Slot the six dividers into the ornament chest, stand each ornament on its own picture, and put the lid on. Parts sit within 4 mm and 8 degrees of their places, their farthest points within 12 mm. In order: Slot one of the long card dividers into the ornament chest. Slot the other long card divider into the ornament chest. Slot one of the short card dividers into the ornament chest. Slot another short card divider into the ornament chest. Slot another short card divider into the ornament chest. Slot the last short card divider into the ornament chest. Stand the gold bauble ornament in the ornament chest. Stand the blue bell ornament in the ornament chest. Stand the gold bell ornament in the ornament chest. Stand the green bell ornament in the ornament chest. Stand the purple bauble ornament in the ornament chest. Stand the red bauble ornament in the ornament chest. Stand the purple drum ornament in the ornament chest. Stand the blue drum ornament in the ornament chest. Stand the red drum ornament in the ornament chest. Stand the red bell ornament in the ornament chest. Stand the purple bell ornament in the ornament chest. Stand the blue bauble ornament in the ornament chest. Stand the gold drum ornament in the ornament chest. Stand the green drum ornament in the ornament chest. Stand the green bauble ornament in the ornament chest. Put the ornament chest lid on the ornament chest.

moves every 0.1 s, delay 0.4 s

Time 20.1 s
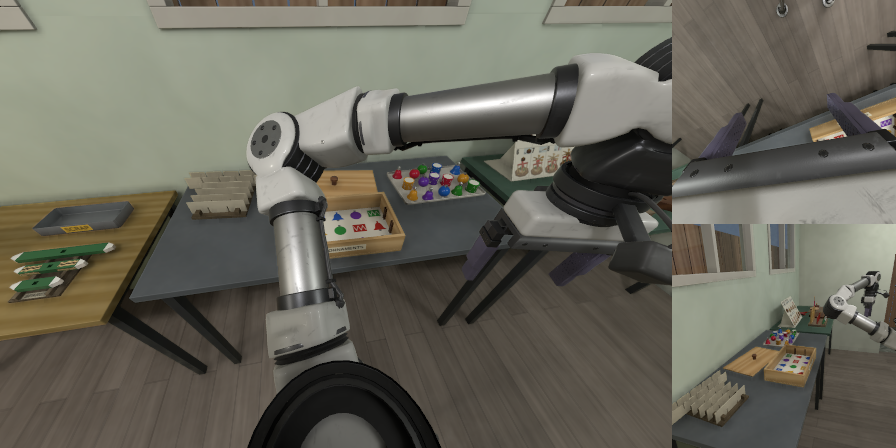C544 R557569295501600500400501507110e478539328

hold
B501501500
B504505499
B509511499
B514517498
B518522498
B522527497
B526531496
B529535495
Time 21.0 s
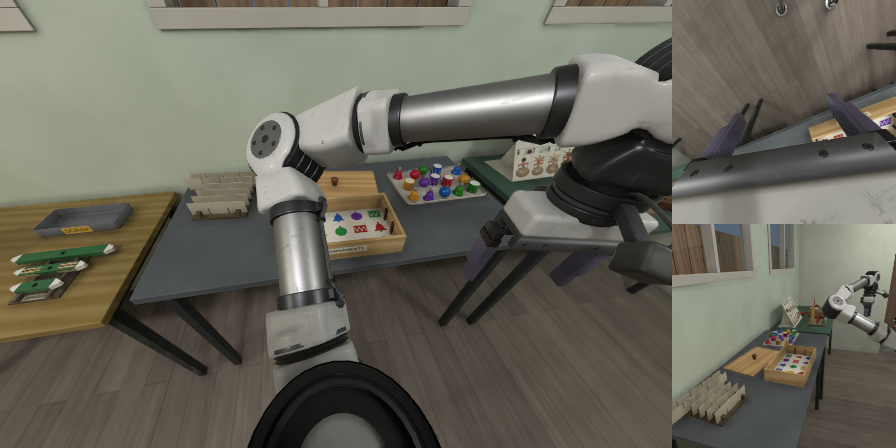C544 R557569295501600500400501507110e477539330

B531538495
B533540496
B535542496
B536543495
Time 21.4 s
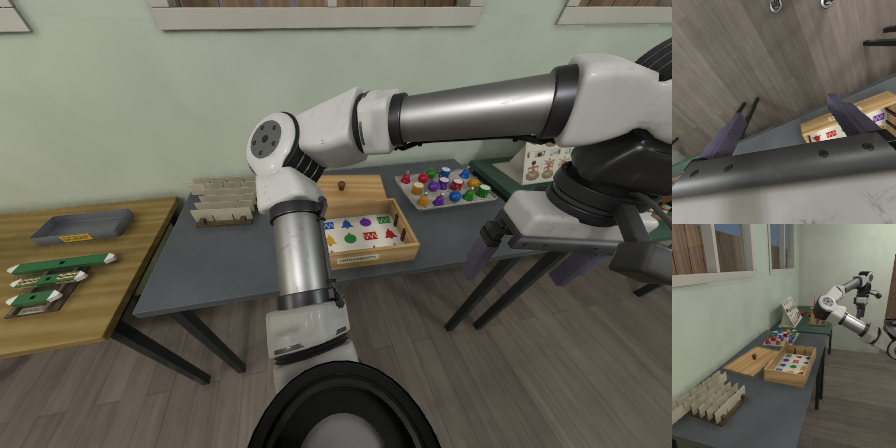C544 R557569295501600500400501507110e476539330

B536543494
B536543494
B535543495
B534541496
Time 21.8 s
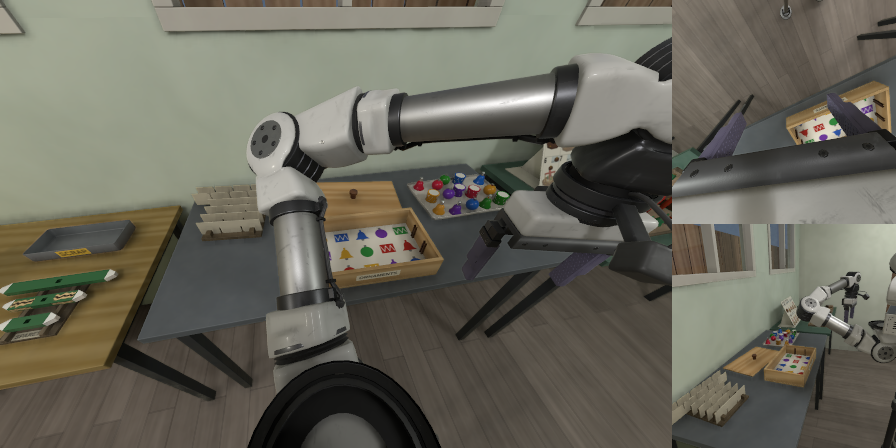C544 R557569295501600500400501507110e478539329

B532538496
B530535496
B526532496
B523528496
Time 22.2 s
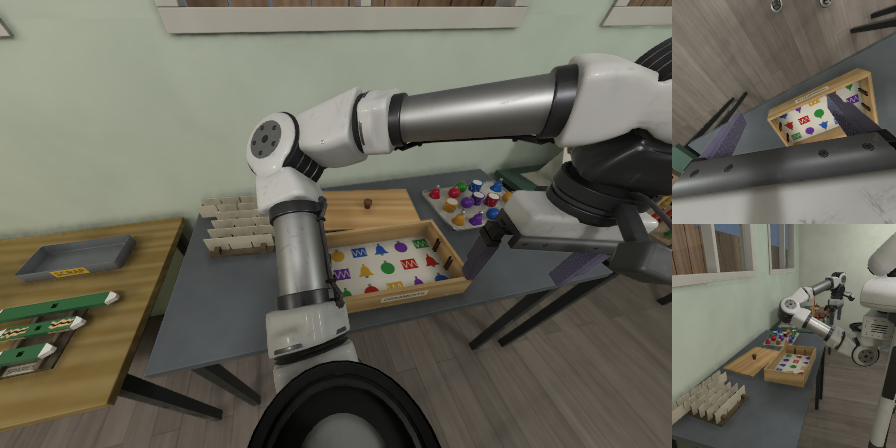C544 R557569295501600500400501507110e478539328

B519523497
B515517498
B510512499
B505507499
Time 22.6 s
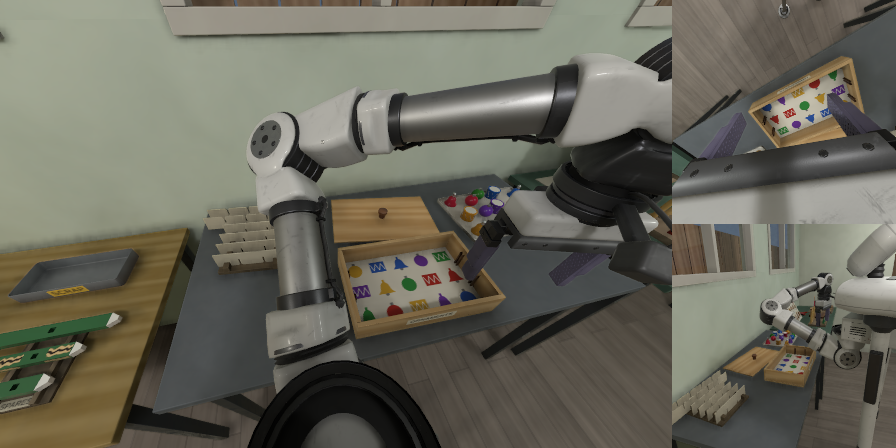C544 R557569295501600500400501507110e478539328

hold
hold
hold
hold
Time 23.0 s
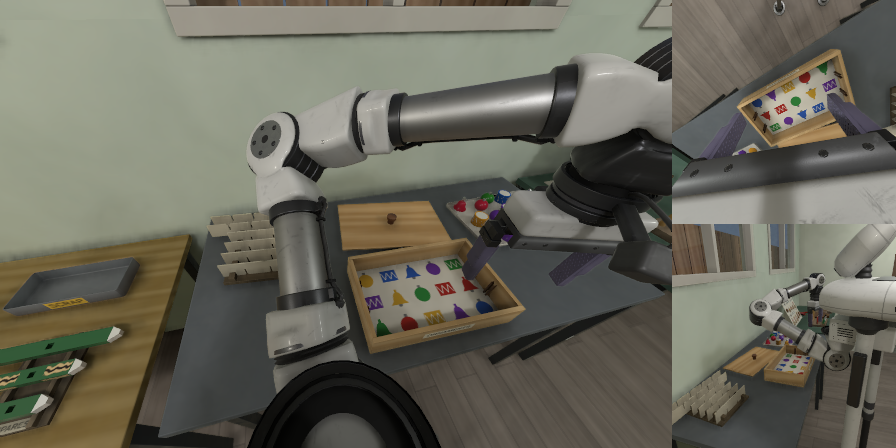C544 R557569295501600500400501507110e478539328

hold
R493502505500497500500
R485505512500493500493
R474509522500489500500
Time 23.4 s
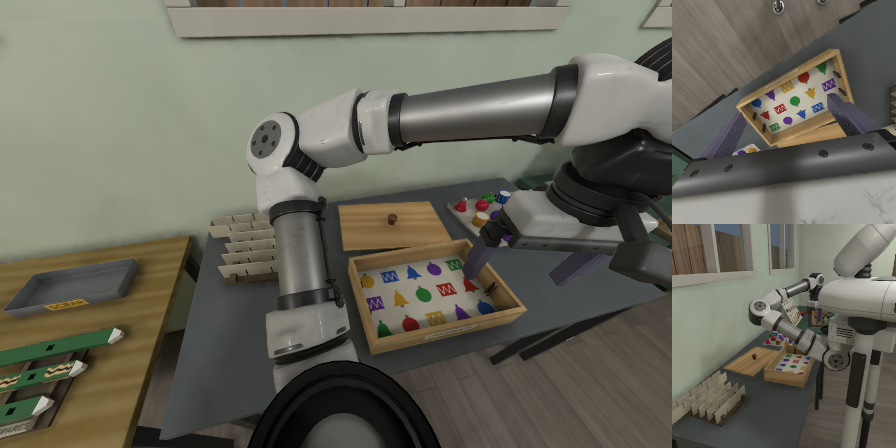C544 R557569295501600500400501507110e478539328

R466512529500485500488
R460514533500482500500e447511482
R458515534500482500494e445504473
R458514534500482501500e451508474
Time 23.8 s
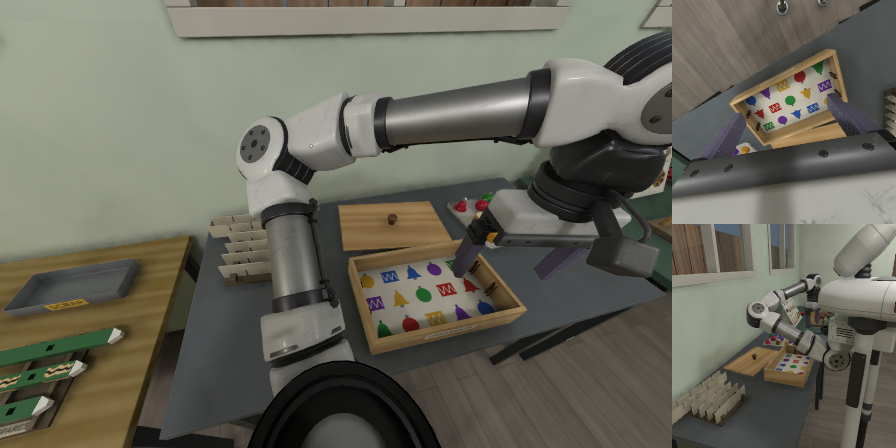C544 R553570299501600500400501501108e474540328

R459514534500482501495e457508473
R459515535500481500500e460506470
R459514534500481500495e462497464
R458514534500482500500e469499467
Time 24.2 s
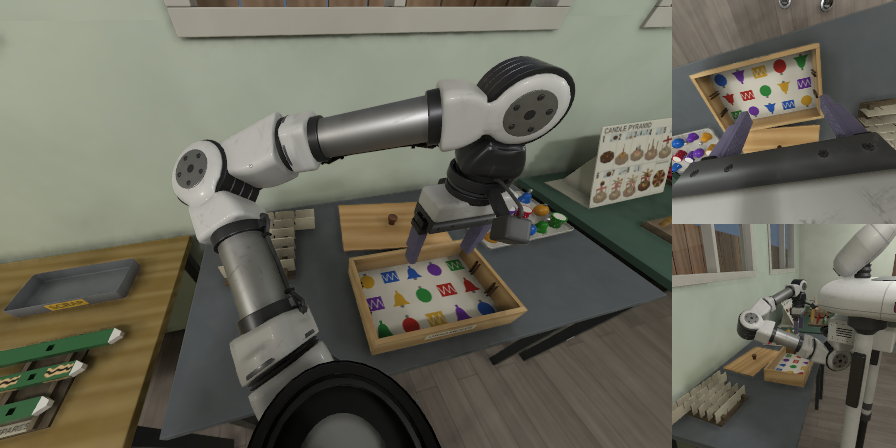C544 R536576313501600500403501476092e453545321

R459514534501482501495
R459515535501482501500
R459515534500482501494
R459515534500482500500
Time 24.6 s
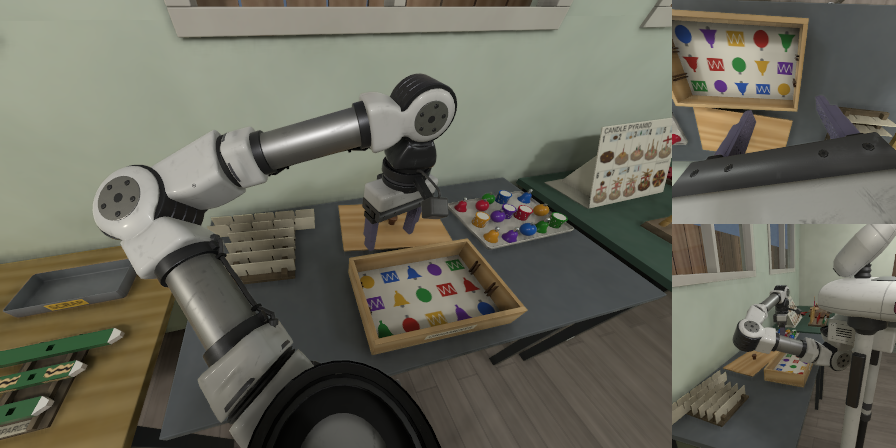C544 R519582327501600499413501450082e436548309

R459514534501481500495
R459514534501481501500
R459514534500482501495
R459515534500482501500
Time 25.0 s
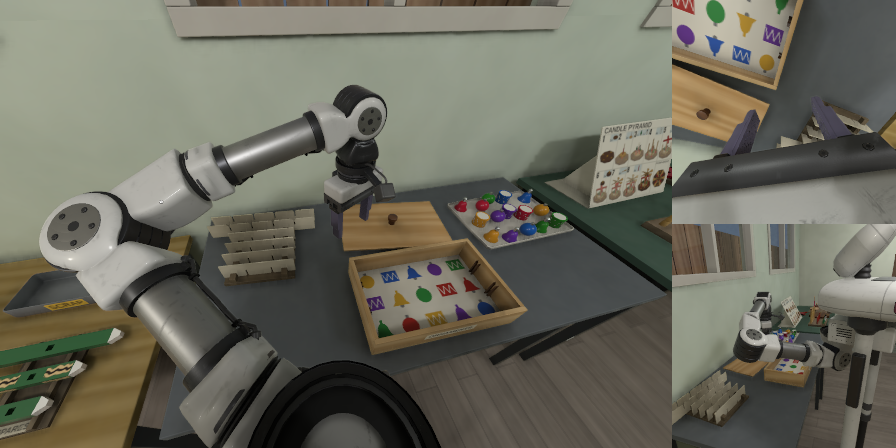C544 R500589343501600499431500427071e425553298

R459515534501482500495
R459515534501482500500
R460514534500482501494
R460514535500481501500
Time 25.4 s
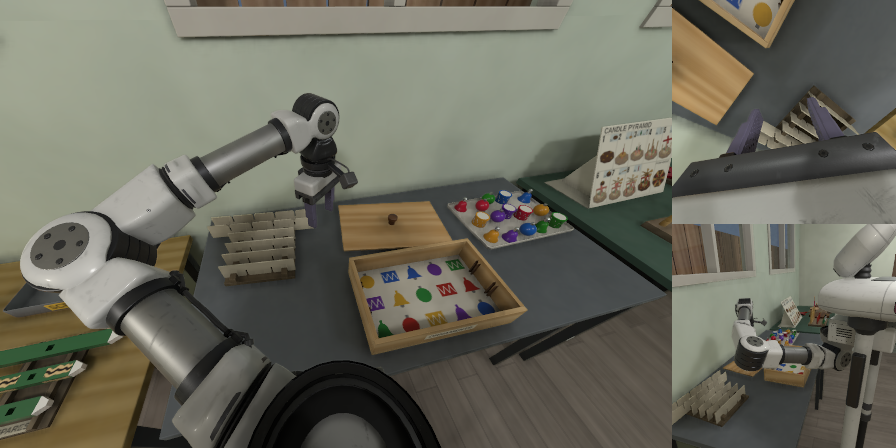C544 R485594356501600499451500413061e422555295

R460514535501481501495
R460514534501482501500
R460514534501482501491
R461516535501483500500
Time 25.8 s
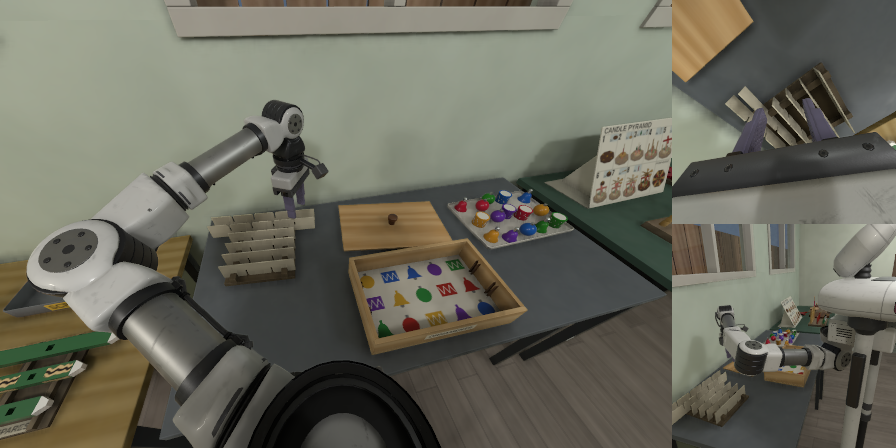C544 R467600371500600499476499403050e421559295

R462518534500485500500
R467523530500491501500
R474527524
R484524515
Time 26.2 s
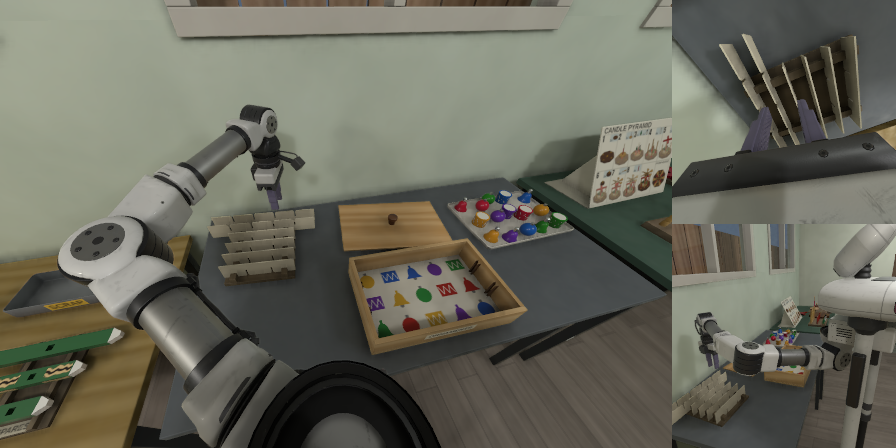C544 R450606385500600500503500400036e423561299

R493518508501500500500
R499511504
R501506501
hold
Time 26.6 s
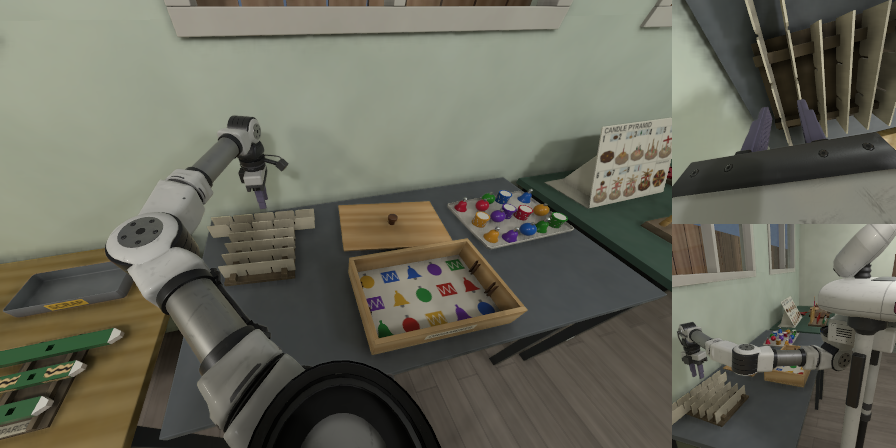C544 R437616396500600499514499401036e428566307

hold
hold
hold
hold
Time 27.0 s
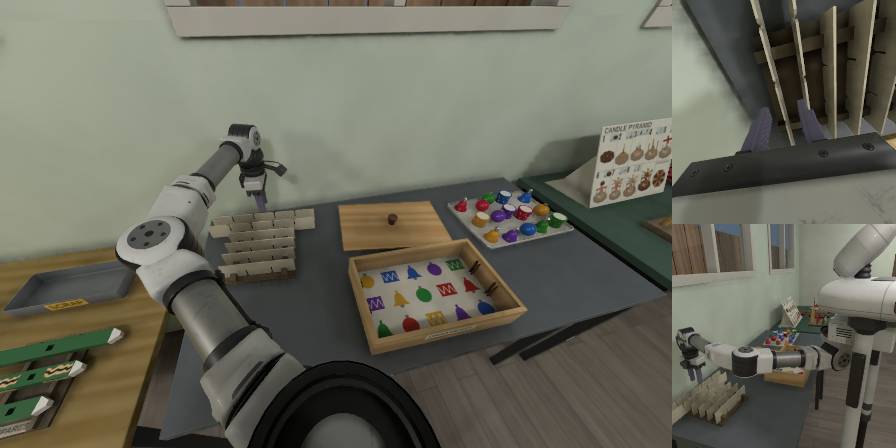C544 R436621397500600500514500401036e428569308

R501500500
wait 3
R497508502500500500489
R494516504500500500480
R493525504
R495527503500500500478
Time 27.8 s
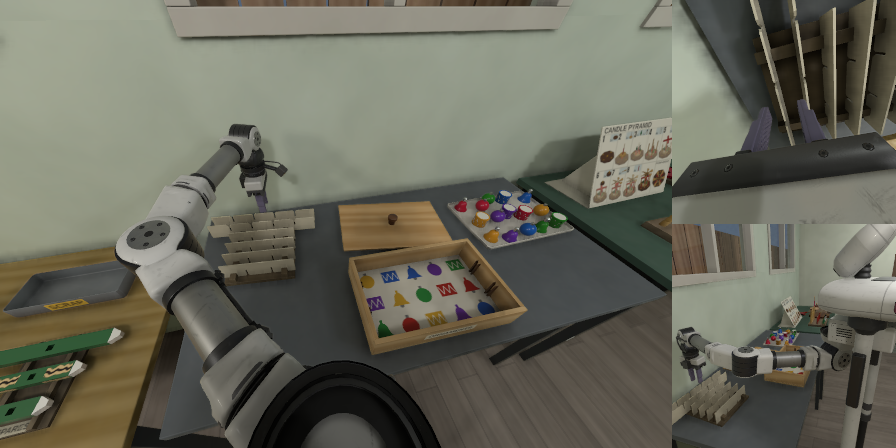C544 R436620397500600500514500401036e428569308

R497523501
R499517500500500500491
R500511500
R500506500
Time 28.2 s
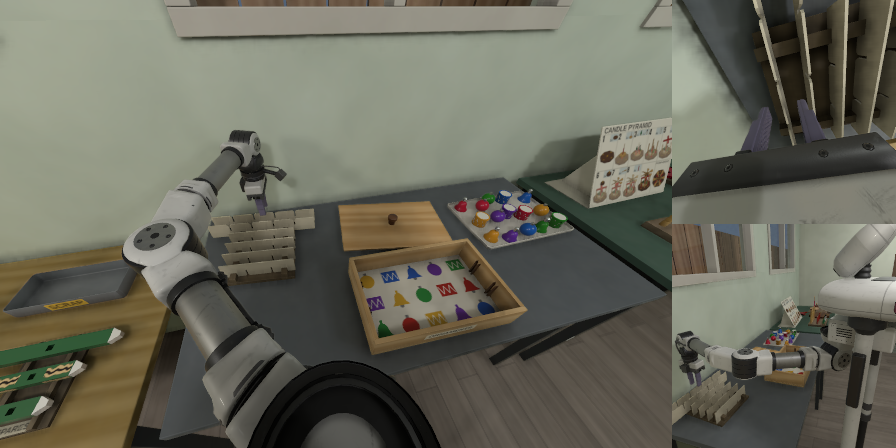C544 R434626399500600500514500401036e429572309

hold
hold
R500500500500500500487
hold
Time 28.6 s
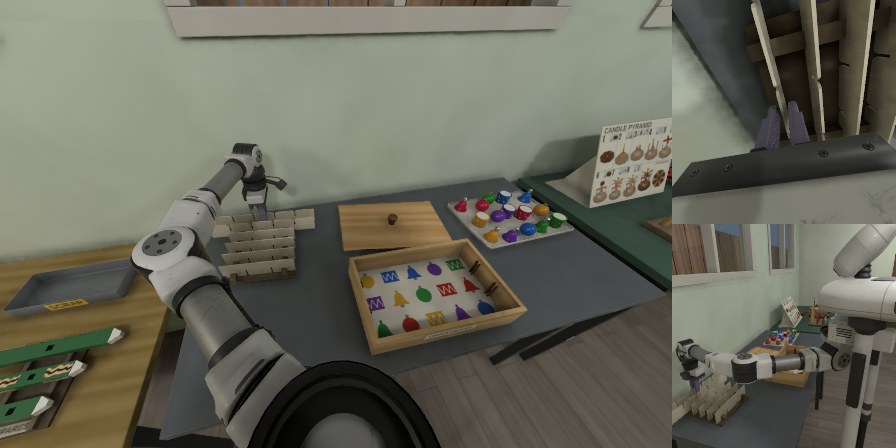C544 R434635399500600500514500401013e428576309

hold
hold
hold
hold
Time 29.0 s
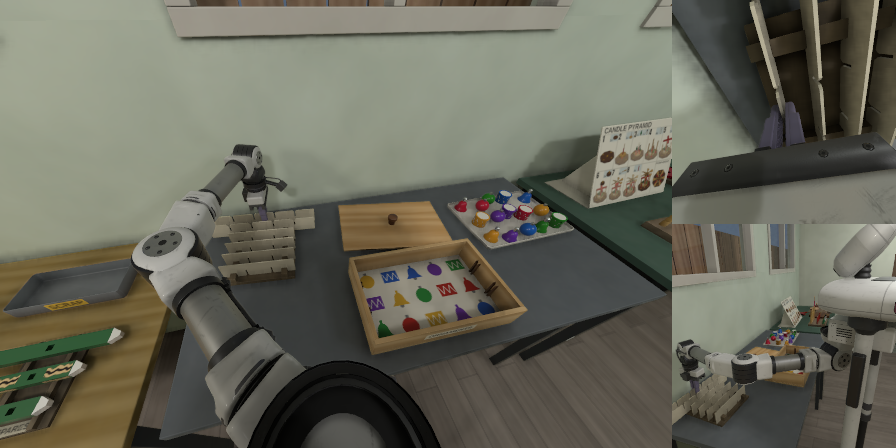C544 R433635399500600500514500401003e428576309

R500491500
R500481500
R501465500
R504455498
R515456493
R528464486
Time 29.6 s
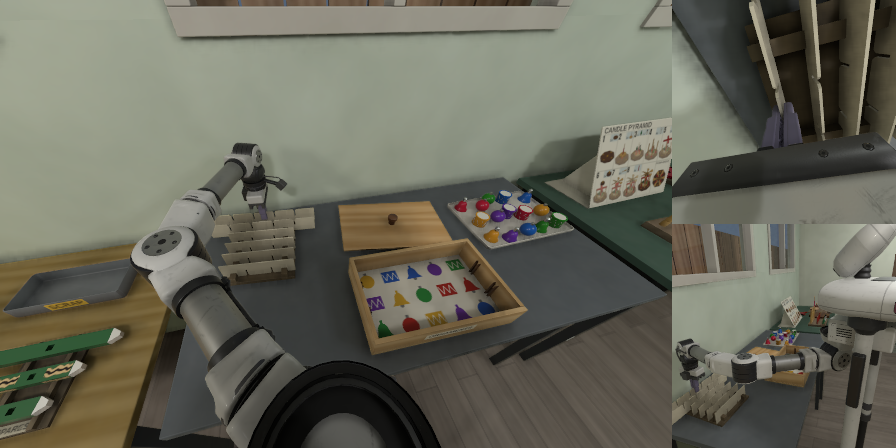C544 R434633399500600500514500401002e428576309

R539479481
R546492478500499500500
R548500476
R549501475
